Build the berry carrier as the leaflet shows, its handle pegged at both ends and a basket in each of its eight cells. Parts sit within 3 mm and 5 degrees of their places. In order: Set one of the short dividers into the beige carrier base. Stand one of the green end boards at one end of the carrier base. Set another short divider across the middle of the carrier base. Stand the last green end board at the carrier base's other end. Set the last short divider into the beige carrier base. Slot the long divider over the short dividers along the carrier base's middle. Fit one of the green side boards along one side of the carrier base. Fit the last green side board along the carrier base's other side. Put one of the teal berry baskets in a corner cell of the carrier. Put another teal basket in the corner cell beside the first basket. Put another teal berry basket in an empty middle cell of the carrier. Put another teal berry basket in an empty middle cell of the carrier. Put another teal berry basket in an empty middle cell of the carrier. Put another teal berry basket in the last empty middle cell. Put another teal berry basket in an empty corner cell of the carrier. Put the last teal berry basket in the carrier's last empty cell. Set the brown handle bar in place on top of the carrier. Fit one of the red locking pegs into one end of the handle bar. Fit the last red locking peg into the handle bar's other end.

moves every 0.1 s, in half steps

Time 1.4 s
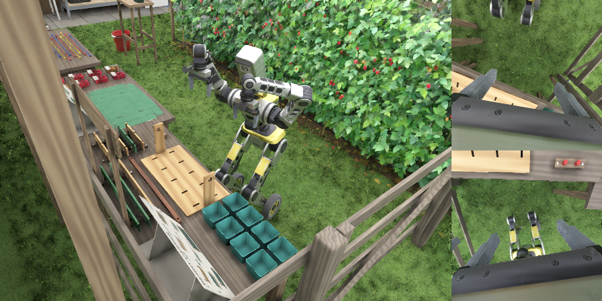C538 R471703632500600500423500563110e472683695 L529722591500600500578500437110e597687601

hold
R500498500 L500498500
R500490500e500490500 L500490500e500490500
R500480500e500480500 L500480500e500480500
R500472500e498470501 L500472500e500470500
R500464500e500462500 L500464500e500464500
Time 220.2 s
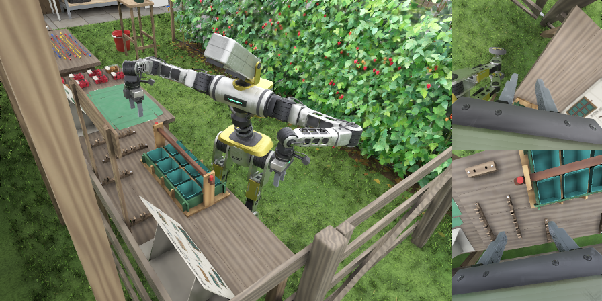C538 R399708586500600499560500420080e408679653 L558726489500600500443500418034e625682514

hold
hold
hold
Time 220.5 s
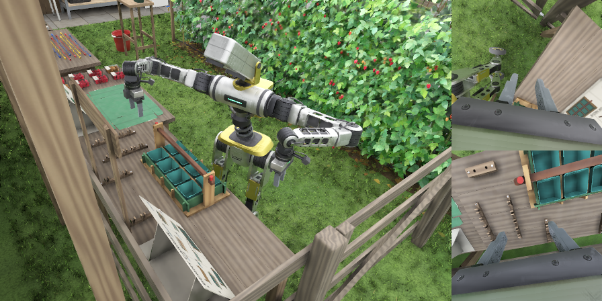C538 R399708586500600500560500420080e408679653 L558726489500600500443500418034e625682514

done
